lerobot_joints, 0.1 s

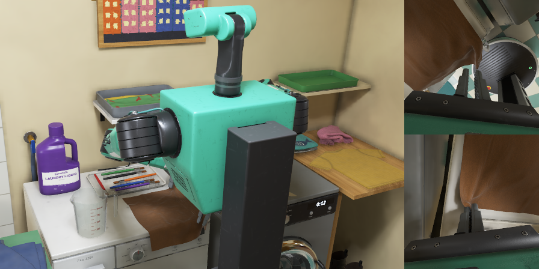R joints 82 27 -122 85 87 -41 -144, 612 -120 23, 9 22 -97, -42 89 16, 2. L joints 65 -7 -115 101 59 -89 67, 313 -100 22, 15 20 -97, -76 -60 -24, 12. Torso joints 793. Base. Camera -1005 691 991, 80 -47 -38, -49 -87 5
{"right_j1.pos": 82.2, "right_j2.pos": 27.5, "right_j3.pos": -121.5, "right_j4.pos": 85.4, "right_j5.pos": 86.7, "right_j6.pos": -40.9, "right_j7.pos": -144.2, "right_grip.pos": 2, "left_j1.pos": 65.5, "left_j2.pos": -7.2, "left_j3.pos": -115.4, "left_j4.pos": 100.8, "left_j5.pos": 58.6, "left_j6.pos": -89.4, "left_j7.pos": 66.7, "left_grip.pos": 11, "t1.pos": 792.6, "forward.pos": 0.0, "left.pos": 0.0, "turn_left.pos": 0.0}

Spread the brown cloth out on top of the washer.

{"right_j1.pos": 82.2, "right_j2.pos": 27.5, "right_j3.pos": -121.5, "right_j4.pos": 85.4, "right_j5.pos": 86.7, "right_j6.pos": -40.9, "right_j7.pos": -144.2, "right_grip.pos": 5, "left_j1.pos": 65.4, "left_j2.pos": -7.4, "left_j3.pos": -115.3, "left_j4.pos": 100.7, "left_j5.pos": 58.6, "left_j6.pos": -89.5, "left_j7.pos": 66.8, "left_grip.pos": 15, "t1.pos": 792.6, "forward.pos": 0.0, "left.pos": 0.1, "turn_left.pos": 0.0}
